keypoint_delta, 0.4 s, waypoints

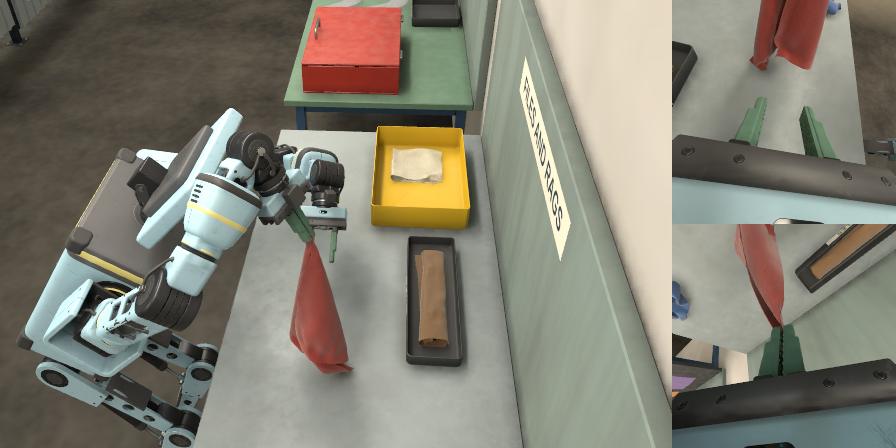R -80 867 974, 45 88 -13, 52 -14 84, 2. L -64 1110 1164, -8 59 -80, -100 -1 9, 40. Base. Camera 1276, -2 65 76, 100 3 0

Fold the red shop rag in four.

R500500500503499504498501496 L527507465475497509472497494 B500500500
